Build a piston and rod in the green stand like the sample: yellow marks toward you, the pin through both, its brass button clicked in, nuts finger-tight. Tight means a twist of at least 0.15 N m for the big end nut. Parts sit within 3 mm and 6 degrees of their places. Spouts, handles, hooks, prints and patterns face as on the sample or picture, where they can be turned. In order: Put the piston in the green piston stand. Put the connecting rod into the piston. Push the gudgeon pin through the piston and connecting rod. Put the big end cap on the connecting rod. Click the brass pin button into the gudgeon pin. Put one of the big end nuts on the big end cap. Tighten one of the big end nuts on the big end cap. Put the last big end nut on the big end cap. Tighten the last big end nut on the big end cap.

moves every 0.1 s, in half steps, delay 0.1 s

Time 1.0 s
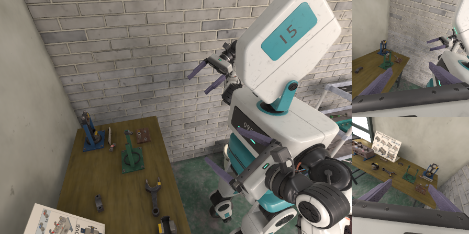C537 R520603450425554462446484583128e583633509 L532601347457531585576461553128e575649262

hold
B500500498
B499500492
B498500483
B497500474
B495500466
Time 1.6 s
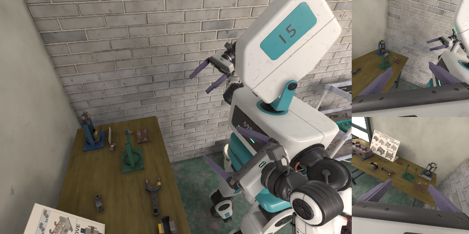C537 R524603453423554465450484585128e590633510 L531601350461531587578461549128e570649263

B494500458
R502500502 L500500502 B494500451
B493501445
B492501439
B492501433
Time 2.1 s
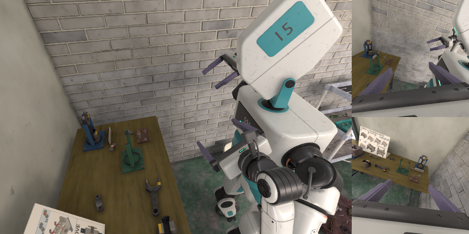C537 R543603467418554481468484593128e618633509 L529602364479531593586461533128e550649271

B491500428
B491500425
R502500502 B490501422
B490501420
B490501419
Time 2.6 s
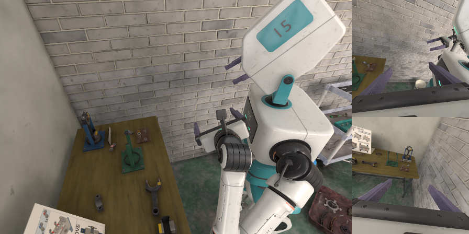C537 R574603480416554505496484599128e658633498 L532601385507531595592461506128e525649290

B490501419
B490501420
B490500422
B490500424
B491501427
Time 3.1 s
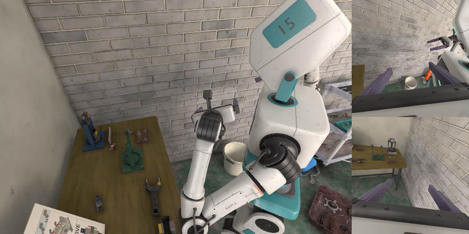C537 R610603483421554530526484595128e695633475 L541601405535532588590461478128e505649317

B492501432
R498500498 B492500437
B493500442
B493500449
R498500500 B494501456
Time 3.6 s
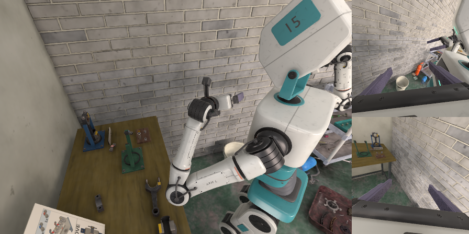C537 R637603478431554548548484587128e718633450 L551601419555532578582461458128e496649341

B495501464
R498500500 B497500471
B498500479
B499500488
R498500500 L498500498 B501500497
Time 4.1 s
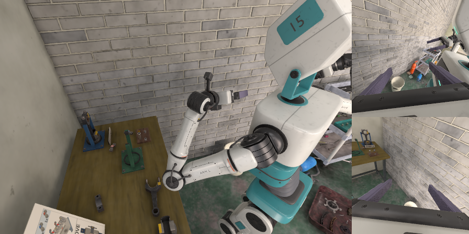C537 R647603474436554555556484581128e726633438 L557601423562532572578461450128e494649351

B508500505
B519500512
B531500518
B542501524
R496500503 B551501529
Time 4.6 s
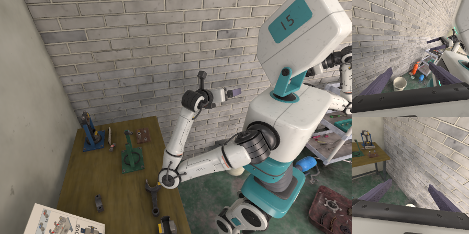C537 R634603484433554551552484584128e714633453 L546601429558532575580462454128e487649354

B557502533
L498500500 B561502535
B564502536
B563502536
B560502535
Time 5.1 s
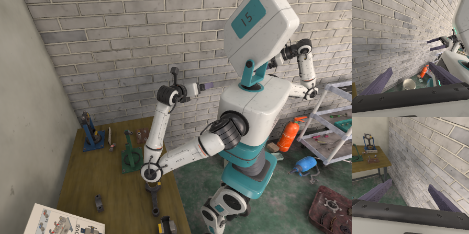C537 R595603510427554542540484590128e679633490 L515601443547532582586461465128e468649361

B555502532
B548501528
B539501523
B528501517
B516500510
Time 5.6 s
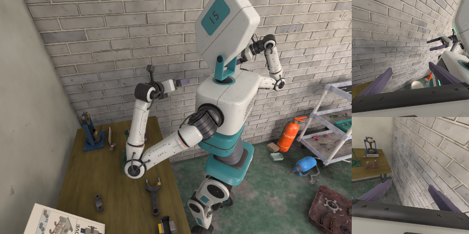C537 R564604525423554534531484594128e651633513 L492602451539532586588461474128e453649364

B505500505
B500500508
B499500519
B500500533
B501500544
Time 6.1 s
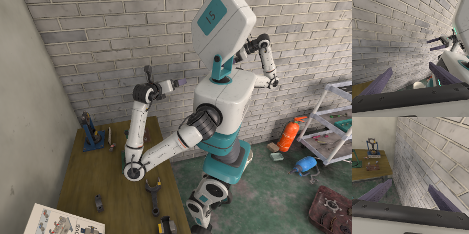C537 R558603525421554529525484596128e644633519 L490601447534532589590461480128e456649358

B501500554
B500500562
B500500569
R498500498 B500500573
B500500575
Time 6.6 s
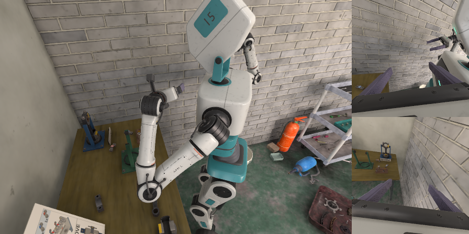C537 R533603522416554509501484599128e619633537 L487601429511531594592461502128e475649335

R500500500 B500500575
B500500573
B500500568
B500500562
B500500553
